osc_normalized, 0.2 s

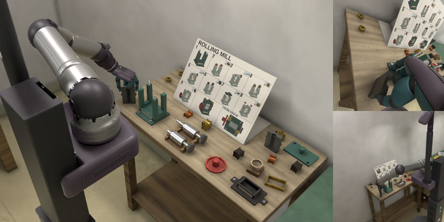R 460 397 81, 0 0 -100, 75 -67 0, 36, tips 15 13 125, 15 82 125, 6 45 63, -10 42 56, -22 42 51. Base. Camera -314 -701 1085, 52 56 -65, 73 -68 0

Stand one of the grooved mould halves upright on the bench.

[-0.009, -0.012, -0.005, 0.000, 0.000, 0.000, 0.57, 0.000, 0.000, 0.000, 0.000, 0.000, 0.000, 0.000, 0.000, 0.000, 0.000, 0.000, 0.000, 0.000, 0.000, 0.000, 0.000, 0.000, 0.000]
